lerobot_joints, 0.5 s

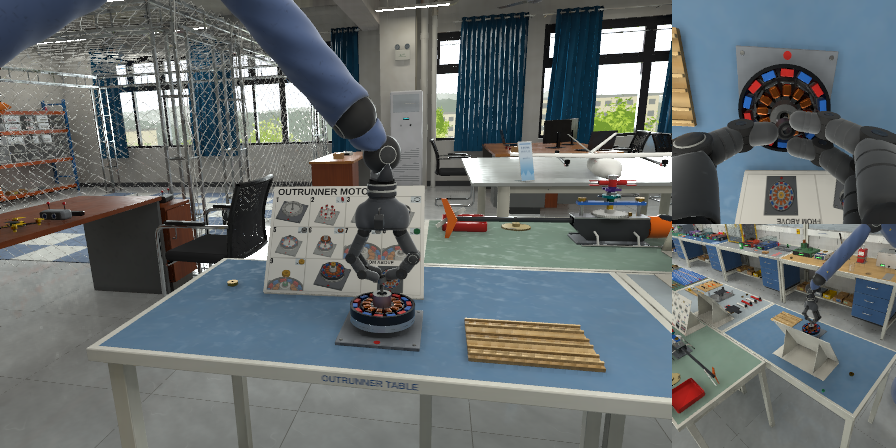R joints 11 127 -92 89 -11 38 28, 41 -1058 105, 0 1 -100, 59 81 1, 10, tips 0 -18 159, 15 15 160, -15 14 159. Torso joints 656. Base. Camera -763 -633 441, 90 -36 -23, -38 -92 -4
{"j1.pos": 10.6, "j2.pos": 127.4, "j3.pos": -92.5, "j4.pos": 89.1, "j5.pos": -11.2, "j6.pos": 37.7, "j7.pos": 27.7, "grip.pos": 6, "thumb_x.pos": 0.0, "thumb_y.pos": -17.7, "thumb_z.pos": 158.9, "index_x.pos": 15.2, "index_y.pos": 14.9, "index_z.pos": 159.9, "middle_x.pos": -15.2, "middle_y.pos": 14.1, "middle_z.pos": 159.4, "t1.pos": 656.2, "forward.pos": 0.0, "left.pos": 0.0, "turn_left.pos": 0.0}

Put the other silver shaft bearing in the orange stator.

{"j1.pos": 10.7, "j2.pos": 127.3, "j3.pos": -92.6, "j4.pos": 89.2, "j5.pos": -11.1, "j6.pos": 36.8, "j7.pos": 27.6, "grip.pos": 4, "thumb_x.pos": 0.0, "thumb_y.pos": -15.7, "thumb_z.pos": 157.9, "index_x.pos": 15.2, "index_y.pos": 13.2, "index_z.pos": 159.0, "middle_x.pos": -15.2, "middle_y.pos": 13.2, "middle_z.pos": 158.3, "t1.pos": 656.2, "forward.pos": 0.0, "left.pos": -0.1, "turn_left.pos": 0.0}
